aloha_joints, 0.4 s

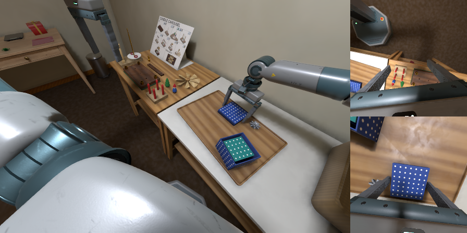R joints 95 16 -103 85 -84 79 -85, 647 -28 29, 0 0 -100, 45 89 0, 128. L joints 7 114 10 109 119 -97 22, 401 533 306, 0 0 -100, 0 100 0, 128. Torso joints 567. Base. Camera 119 41 525, 53 31 -79, 51 -86 0
[0.129, 1.998, 0.173, 1.906, 2.077, -1.701, 0.379, 1.00, 1.660, 0.271, -1.800, 1.479, -1.467, 1.375, -1.487, 1.00, 0.567, 0.000, 0.000, 0.000]

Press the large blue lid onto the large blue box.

[0.128, 1.998, 0.174, 1.906, 2.077, -1.701, 0.379, 1.00, 1.666, 0.269, -1.796, 1.476, -1.460, 1.383, -1.489, 0.90, 0.567, 0.000, 0.000, 0.000]
